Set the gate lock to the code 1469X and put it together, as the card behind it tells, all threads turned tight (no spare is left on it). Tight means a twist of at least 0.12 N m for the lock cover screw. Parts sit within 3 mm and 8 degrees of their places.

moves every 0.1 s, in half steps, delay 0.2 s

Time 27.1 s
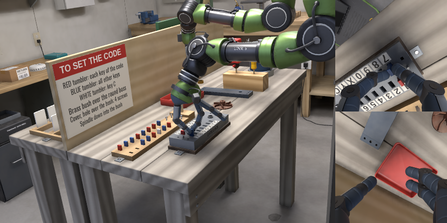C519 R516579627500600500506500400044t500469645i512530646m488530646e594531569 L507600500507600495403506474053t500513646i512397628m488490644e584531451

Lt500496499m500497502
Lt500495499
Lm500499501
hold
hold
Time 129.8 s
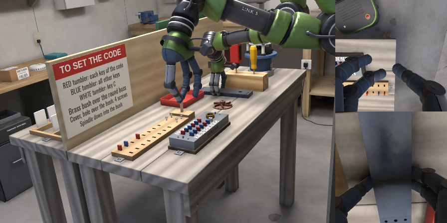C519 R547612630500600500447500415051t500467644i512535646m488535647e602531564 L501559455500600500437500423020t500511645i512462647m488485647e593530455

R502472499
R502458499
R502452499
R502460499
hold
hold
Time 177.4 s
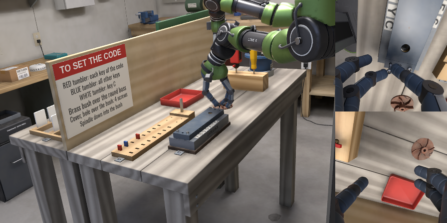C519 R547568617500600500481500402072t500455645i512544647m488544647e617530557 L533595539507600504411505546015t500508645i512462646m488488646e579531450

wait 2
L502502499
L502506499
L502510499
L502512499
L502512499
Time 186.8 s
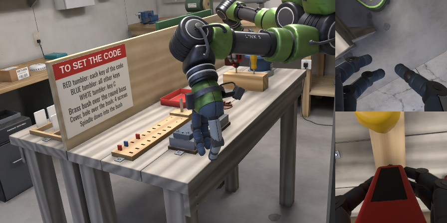C519 R569580648500600500443500418035t500474644i512526646m488526646e604531560 L512579418500600500527500404025t500514645i512462646m488484646e588530463

R502414499
R502416499
R502424499
R502440499
R502462499
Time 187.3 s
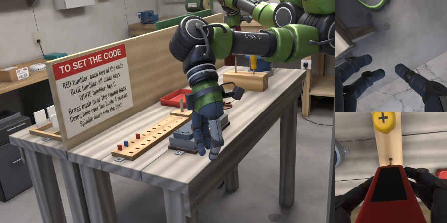C519 R569565648500600500443500418035t500474644i512526646m488526646e603531562 L512579418500600500527500404025t500514645i512462646m488484646e588530463

hold
hold
hold
hold
R491492480500492500500
R476484461502486499500
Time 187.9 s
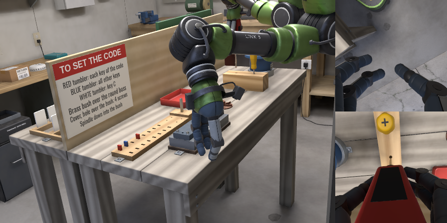C519 R569561648500600500443500418035t500474644i512526646m488526646e602531563 L512579418500600500527500404025t500514645i512462646m488484646e588530463

R455476429502476499500
R439470406502468499500
R426470381500460500500
R417470366500454500500
R415474355498452501500
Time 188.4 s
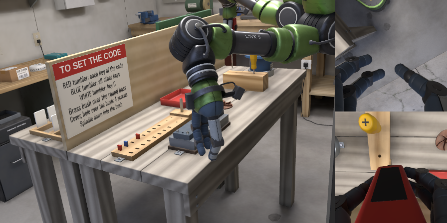C519 R560557635501600501457501410035t500474644i512526646m488526646e607531559 L512579418500600500527500404025t500514645i512462646m488484646e588530463

R417480349498450501500
R419488346497450502500
R422494342496450500500
R425500340496450500500
R427504339496450500500
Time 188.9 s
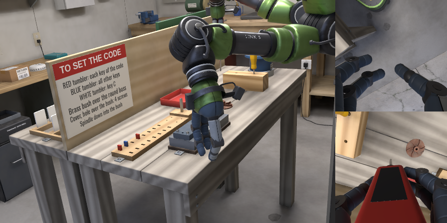C519 R543554607501600501488501401035t500474644i512526646m488526646e615530560 L512579418500600500527500404025t500514645i512462646m488484646e588530463

R429508338497450502500
R429508338497450502500
R432510336497450502500
R432510336497450502500
R436510334497450502500
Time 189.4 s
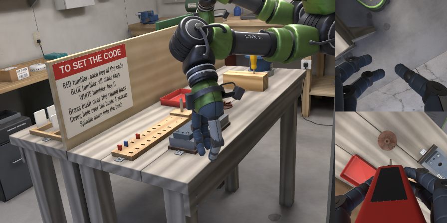C519 R529556577501600501521500402035t500474644i512526646m488526646e612531567 L512579418500600500527500404025t500514645i512462646m488484646e588530463

R440510334497452502500
R444508332497452502500
R447508330498452504500
R452506330499454503500
R455504328498454501500
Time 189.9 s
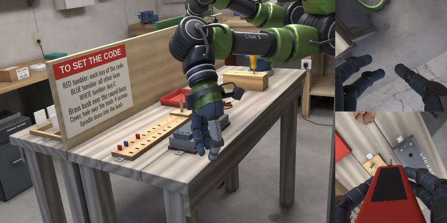C519 R516558545500600500551500414035t500474644i512526646m488526646e599531565 L512579418500600500527500404025t500514645i512462646m488484646e588530463

R458502326500456500500
R459500327499456498500
R464502336499460498500
R468504350499464498500t500542477m500464483
R475512379499472498500
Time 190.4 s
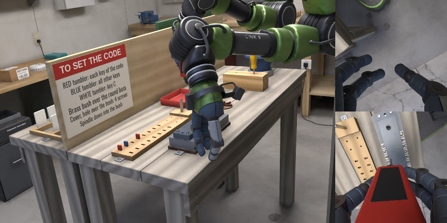C519 R507559513500600501573500432035t500474644i512526646m488526646e584529552 L512579418500600500527500404025t500514645i512462646m488484646e588530463

R481520410499478498500
R490530446
R496534472
R500528491
hold
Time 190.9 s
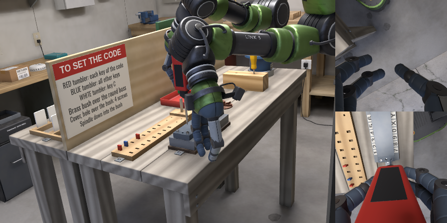C519 R503565495502600501582499443035t500474644i512526646m488526646e578526544 L512579418500600500527500404025t500514645i512462646m488484646e589530463

hold
hold
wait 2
R503496501
hold
hold
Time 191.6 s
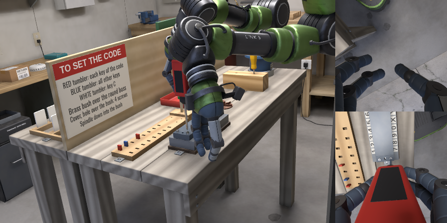C519 R503566495502600501582499443035t500474644i512526646m488526646e578526544 L512579418500600500527500404025t500514645i512462646m488484646e588530463

R504496502
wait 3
R501496502
hold
hold
R501506502
R501514502
R501520502
R503520501
R504518502t500541478i500464483m500463482
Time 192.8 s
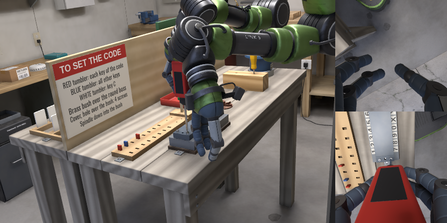C519 R503568495502600501582499443035t500474644i512526646m488526646e578526544 L512579418500600500527500404025t500514645i512462646m488484646e588530463

R504518502
R502516503
R502514503
R502512503t500543475i500466485m500465484
hold
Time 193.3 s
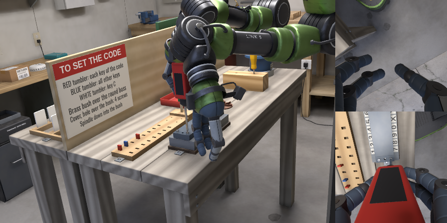C519 R503568495501600501582499443035t500474644i512525646m488525646e578526544 L512579418500600500527500404025t500514645i512462646m488484646e588530463

hold
hold
R504512502 L501498502
hold
R504512502
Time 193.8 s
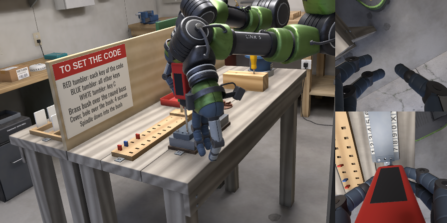C519 R503569495502600501582499443035t500474644i512526646m488526646e578526544 L512579418500600500527500404025t500514645i512462646m488484646e588530463

hold
hold
R504514502
hold
hold
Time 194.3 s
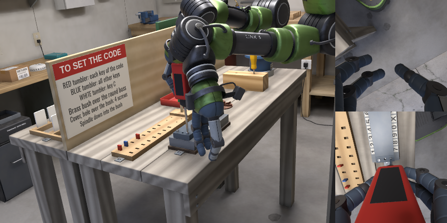C519 R503569495502600501583499444035t500474644i512526646m488526646e578526544 L512579418500600500527500404025t500514645i512462646m488484646e588530463

hold
hold
hold
hold
hold
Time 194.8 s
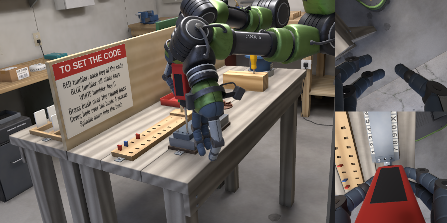C519 R503569495502600501583499444035t500474644i512526646m488526646e578526544 L512579418500600500527500404025t500514645i512462646m488484646e588530463

hold
R505512504
R504512502
hold
hold
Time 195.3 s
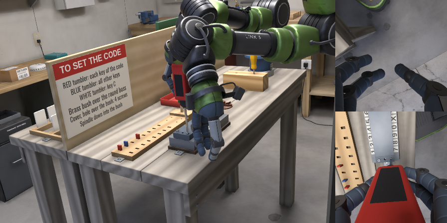C519 R503569495502600501583499444035t500474644i512526646m488526646e578526544 L512579418500600500527500404025t500514645i512462646m488484646e588530463

hold
R504514502
hold
R504512502
hold
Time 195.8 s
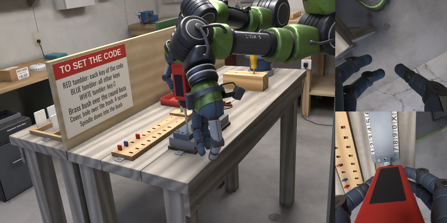C519 R503569495502600501583499445035t500474644i512525646m488526646e578526544 L512579418500600500527500404025t500514645i512462646m488484646e588530463

hold
R504504502501496502500
R504496502501488502500
R504486502
R502478503
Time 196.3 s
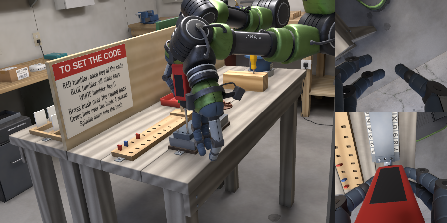C519 R503569495501600501585499447035t500474644i512526646m488526646e579526544 L512579418500600500527500404025t500514645i512462646m488484646e588530463

R497470506498498501500
R491468512498504501500
R477476520498508501500
R465486527500510500500
R463496528500510500500
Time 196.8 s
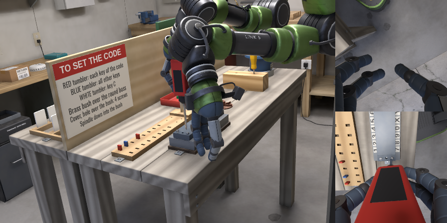C519 R501565497501600500585499447035t500474644i512526646m488526646e578526545 L512579418500600500527500404025t500514645i512462646m488484646e588530463

R470504524500508500500
hold
R493502508
hold
hold
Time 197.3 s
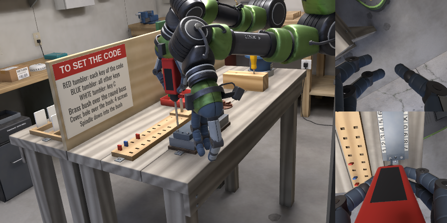C519 R496566501501600500583499444035t500474644i512526646m488526646e576525545 L512579418500600500527500404025t500514645i512462646m488484646e588530463

hold
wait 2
R503500501
R503508501t500542476i500465485
R504516502
R504520502
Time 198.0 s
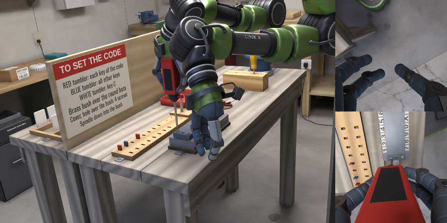C519 R496566501501600500583499444035t500474644i512526646m488526646e575525545 L512579418500600500527500404025t500514645i512462646m488484646e588530463

R502518503
R501518502
R504518502
hold
R504514502
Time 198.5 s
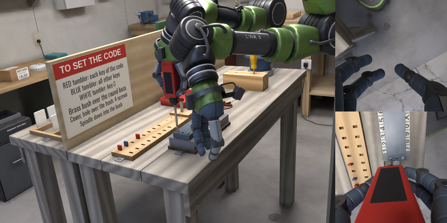C519 R496568500501600500583499444035t500474644i512526646m488526646e576525545 L512579418500600500527500404025t500514645i512462646m488484646e588530463

hold
hold
hold
R504512502
hold
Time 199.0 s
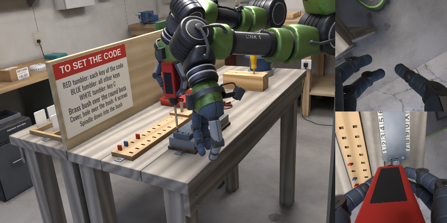C519 R496568500501600500583499444035t500474644i512526646m488526646e575525545 L512579418500600500527500404025t500514645i512462646m488484646e588530463

hold
hold
hold
R504512502
hold
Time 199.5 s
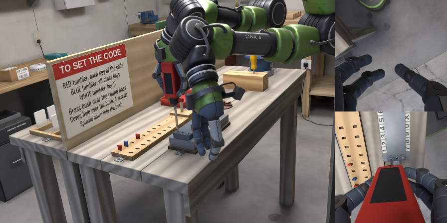C519 R496569500501600501583499444035t500474644i512526646m488526646e575525545 L512579418500600500527500404025t500514645i512462646m488484646e588530463

R504512502
hold
R504512502
hold
R504514502
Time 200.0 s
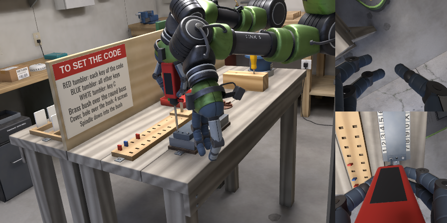C519 R496569500501600501583499444035t500474644i512526646m488526646e575525545 L512579418500600500527500404025t500514645i512462646m488484646e588530463

hold
R504512502
hold
hold
R504512502
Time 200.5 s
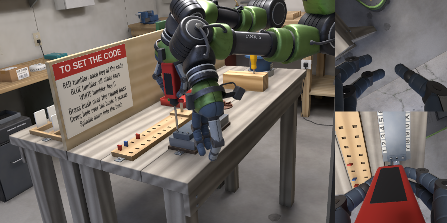C519 R496569500501600501583499444035t500474644i512526646m488526646e575525545 L512579418500600500527500404025t500514645i512462646m488484646e588530463

R502512503
hold
hold
R504512502
hold
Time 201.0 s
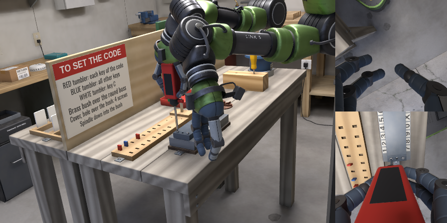C519 R496569501501600500583499444035t500474644i512526646m488526646e575525545 L512579418500600500527500404025t500514645i512462646m488484646e588530463

R504514502
hold
hold
hold
hold
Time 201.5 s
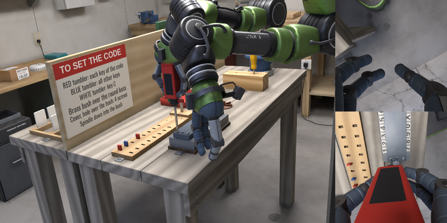C519 R496569501501600500583499445035t500474644i512526646m488526646e576525545 L512579418500600500527500404025t500514645i512462646m488484646e588530463

R504512502
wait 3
R504514502
hold
hold
R504506502500496500500
R504496502500490500500
R504488502500488500500
R505478504
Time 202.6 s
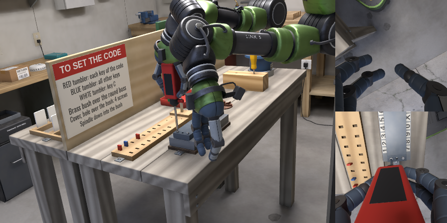C519 R496569500501600501585499447035t500474644i512526646m488526646e576525545 L512579418500600500527500404025t500514645i512462646m488484646e588530463

R507464508
R512456514
R526462534498502501500
R542476557500504500500
R557488585
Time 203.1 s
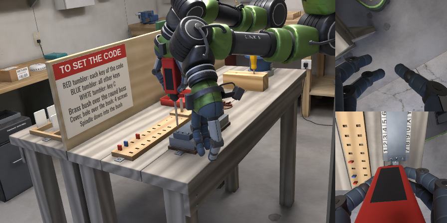C519 R498563503501600500586499449035t500474644i512526646m488526646e577526546 L512579418500600500527500404025t500514645i512462646m488484646e589530463

R571496605500506500500
R581498618
R584498623501506502500
R586498623501506502500
R585496622
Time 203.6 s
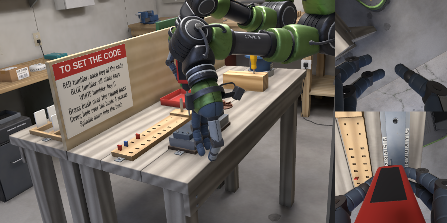C519 R510563521501600500585499447035t500474644i512526646m488526646e592531559 L512579418500600500527500404025t500514645i512462646m488484646e588530463

R581498615500506500500
R572500602
R555510577
R537518553
R520518528
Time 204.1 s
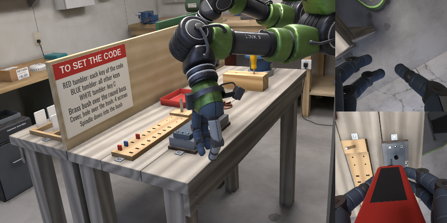C519 R525564543500600500583500444035t500474644i512526646m488526646e612530572 L512579418500600500527500404025t500514645i512462646m488484646e588530463

hold
hold
R503500501
hold
hold
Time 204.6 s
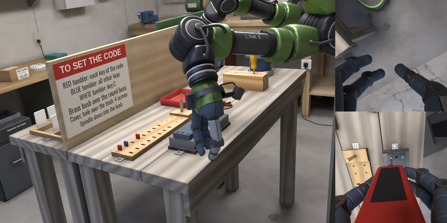C519 R527566545500600500583500444035t500474644i512526646m488526646e616530573 L512579418500600500527500404025t500514645i512462646m488484646e588530463

hold
hold
R503498501
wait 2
R502504499
R500512500
R500520500
R501520502
R503516501
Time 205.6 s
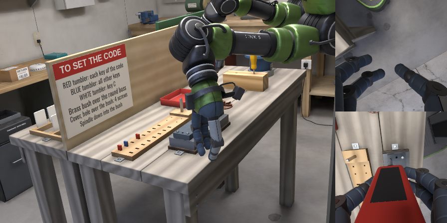C519 R526567545500600500583500444035t500474644i512526646m488526646e616530573 L512579418500600500527500404025t500514645i512462646m488484646e588530463

R503516501
R503514501
R503512501
hold
hold
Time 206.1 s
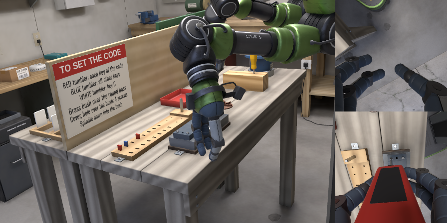C519 R526568545500600500583500444035t500474644i512526646m488526646e616530573 L512579418500600500527500404025t500514645i512462646m488484646e588530463

hold
R503510501500502500500
hold
R501510502
R501512502
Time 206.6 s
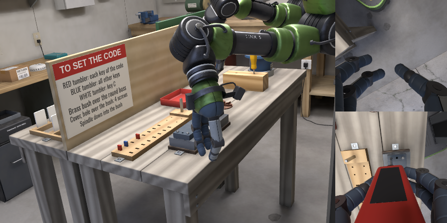C519 R526569545500600500583500444035t500474644i512526646m488526646e616530573 L512579418500600500527500404025t500514645i512462646m488484646e588530463

hold
hold
hold
hold
hold
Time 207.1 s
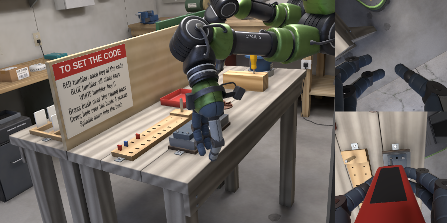C519 R526569545500600500582500443035t500474644i512526646m488526646e616530573 L512579418500600500527500404025t500514645i512462646m488484646e588530463

hold
R503512501
hold
hold
hold
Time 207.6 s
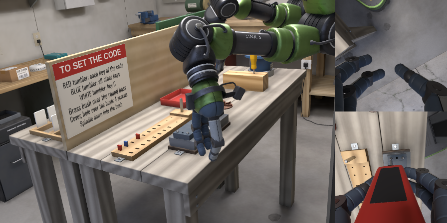C519 R526569545500600500582500443035t500474644i512526646m488526646e616530573 L512579418500600500527500404025t500514645i512462646m488484646e588530463

hold
hold
R503512501
hold
hold
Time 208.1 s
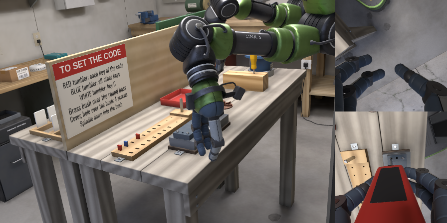C519 R526569545500600500582500443035t500474644i512526646m488526646e616530573 L512579418500600500527500404025t500514645i512462646m488484646e588530463

R501512502
hold
hold
hold
hold
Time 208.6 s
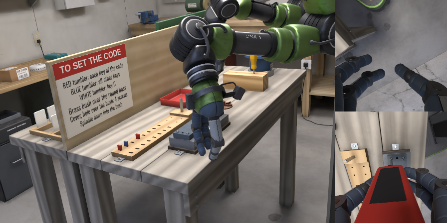C519 R526569545500600500583500444035t500474644i512526646m488526646e616530573 L512579418500600500527500404025t500514645i512462646m488484646e588530463

hold
hold
hold
hold
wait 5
R504504502500496500500t500541477i500465484
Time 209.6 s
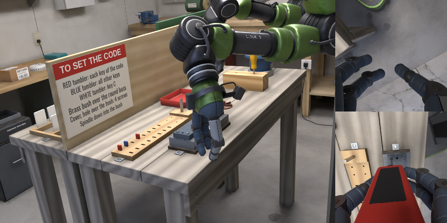C519 R526569545500600500583500444035t500474644i512526646m488526646e616530573 L512579418500600500527500404025t500514645i512462646m488484646e588530463

R504496502500488500500
R504486502
R503476501
R509470495
R517468490500504500500
R530478480500508500500
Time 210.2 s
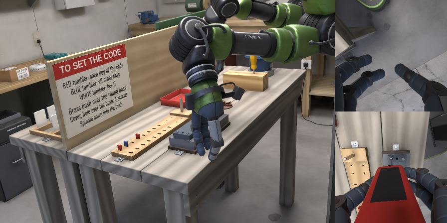C519 R526567545501600500586500449035t500474644i512526646m488526646e617530574 L512579418500600500527500404025t500514645i512462646m488484646e588530463

R541486475500512500500
R541498475500510500500
R534504478500508500500
R523506487
hold
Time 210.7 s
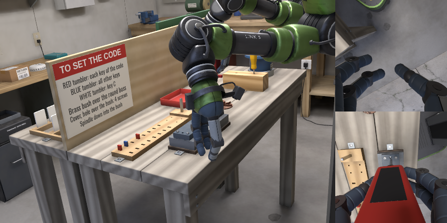C519 R532565541500600500583500445035t500474644i512526646m488526646e618529576 L512579418500600500527500404025t500514645i512462646m488484646e588530463

hold
hold
hold
R500502500
R500512500
R500516500
